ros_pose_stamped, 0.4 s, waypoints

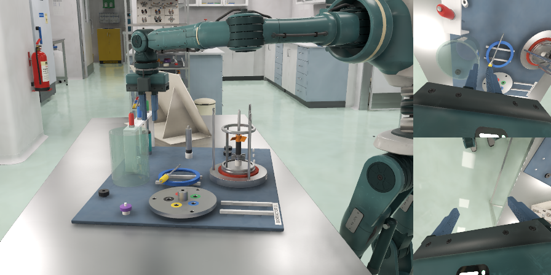R 407 -88 378, 0 0 -100, 0 100 0, 110. L 357 671 203, -1 -1 -100, -64 -77 1, 19. Base. Camera -744 1142 474, 83 -49 -27, -51 -86 0
right_pose: {position: {x: 0.4072, y: -0.0882, z: 0.3781}, orientation: {x: 0.001, y: 1.000, z: 0.000, w: 0.001}}
right_gripper: {position: 0.1100}
left_pose: {position: {x: 0.3572, y: 0.6715, z: 0.2029}, orientation: {x: 0.940, y: -0.342, z: -0.001, w: 0.006}}
left_gripper: {position: 0.0189}
base: {forward: 0.0000, left: 0.0000, turn_left: 0.000}

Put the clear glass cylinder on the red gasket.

right_pose: {position: {x: 0.4071, y: -0.0883, z: 0.3780}, orientation: {x: 0.001, y: 1.000, z: 0.000, w: 0.000}}
left_pose: {position: {x: 0.3619, y: 0.6800, z: 0.1827}, orientation: {x: 0.950, y: -0.314, z: 0.000, w: 0.002}}
base: {forward: 0.0002, left: -0.0001, turn_left: 0.000}
